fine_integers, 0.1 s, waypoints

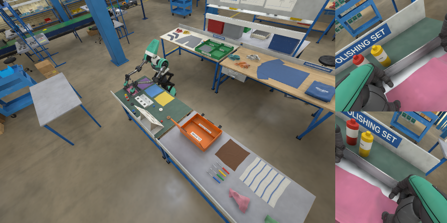R 701 -115 35, -1 18 -98, 100 4 0, 18, tips 15 24 124, 15 70 125, 6 44 74, -10 40 66, -22 39 59. L 709 61 34, -2 -17 -98, -100 10 0, 18, tips 15 -24 124, 15 -70 126, 7 -44 74, -10 -41 67, -21 -39 60. Base. Camera 1342 1902 1656, -36 -52 -78, -72 68 -12
70102,-11534,3461,-20780,-21687,-1876,1792,1474,2391,12424,1521,7015,12529,615,4353,7377,-969,4032,6630,-2166,3897,5947,70902,6053,3380,20181,-22265,1709,1834,1487,-2372,12442,1513,-7048,12562,666,-4364,7353,-987,-4051,6656,-2093,-3937,5964,0,0,0

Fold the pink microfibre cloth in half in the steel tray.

70236,-11389,2659,-20811,-21720,-1916,1790,1470,2354,12411,1545,7059,12592,574,4395,7401,-968,4028,6592,-2151,3893,5950,70900,6049,2583,20173,-22346,1793,1894,1457,-2333,12457,1496,-7022,12574,661,-4362,7296,-989,-3993,6612,-2156,-3914,5890,9,-42,-1
